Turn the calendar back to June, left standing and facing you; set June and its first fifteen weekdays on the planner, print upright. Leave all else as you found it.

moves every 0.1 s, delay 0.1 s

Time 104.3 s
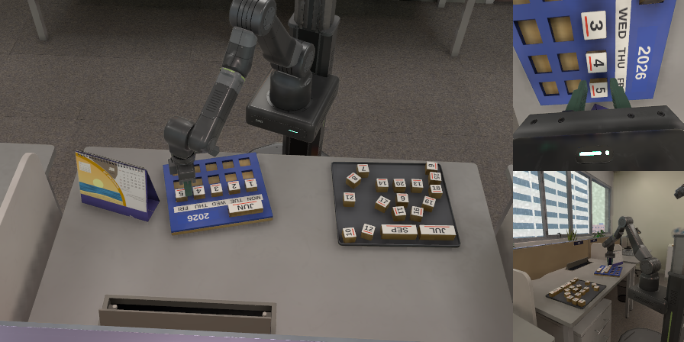C549 R457849537500600500521500402037e502733591

R565493506500493500500
R566496507500492500500
R566497507500492500500
R566498507500491499500
R566499507500491499500
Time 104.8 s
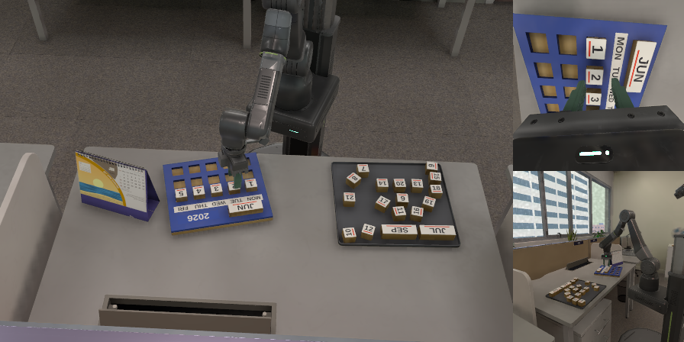C549 R492846542499600500535500406042e522723600

R566501507500491499500
R566501507500490499500
R566502507500490500500
R566502507500490500500
R566503507500491499500
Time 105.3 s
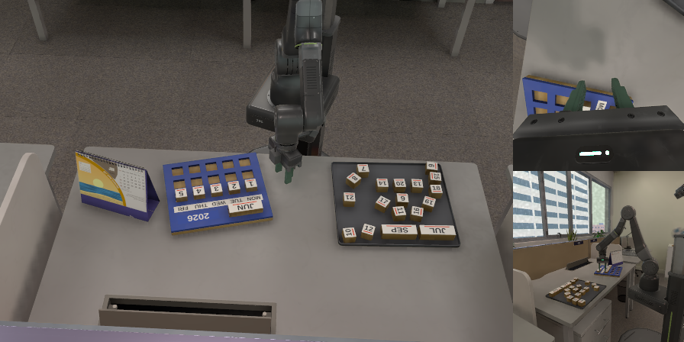C549 R529847547499600500552500414042e538718606

R566504506500491499500
R566505506500491499500
R565506506500492499500
R562507506500494499500
R557508505500495499500
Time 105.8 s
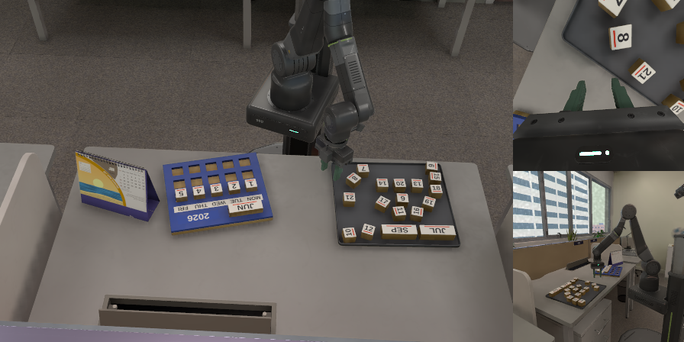C549 R564849552499600500565500424042e554719609

R542509504500496499500
R526509502500497499500
R511505500
R503501500
hold
